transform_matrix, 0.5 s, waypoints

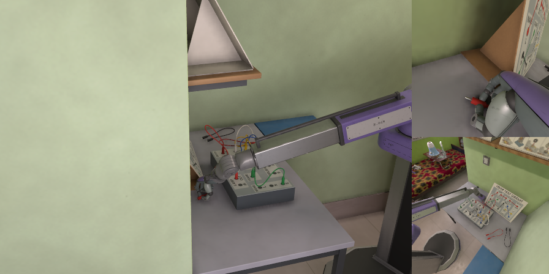R 771 -469 796, 22 3 -97, -3 -100 -4, 0, tips 18 36 104, 19 58 103, 7 32 74, -8 28 67, -17 30 58. Base. Camera 1702 817 1928, -53 -71 -47, -80 60 0
matrix: 0.975 -0.034 0.222 0.771 -0.041 -0.999 0.027 -0.469 0.220 -0.036 -0.975 0.796; gripper: 0.000; thumb: 0.018 0.036 0.104; index: 0.019 0.058 0.103; middle: 0.007 0.032 0.074; ring: -0.008 0.028 0.067; little: -0.017 0.030 0.058
base: 0.000 0.000 0.000

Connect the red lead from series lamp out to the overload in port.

matrix: 0.975 -0.034 0.221 0.775 -0.041 -0.999 0.027 -0.461 0.220 -0.036 -0.975 0.809; thumb: 0.020 0.055 0.092; index: 0.023 0.042 0.092; middle: 0.007 0.032 0.071; ring: -0.008 0.029 0.063; little: -0.016 0.031 0.058
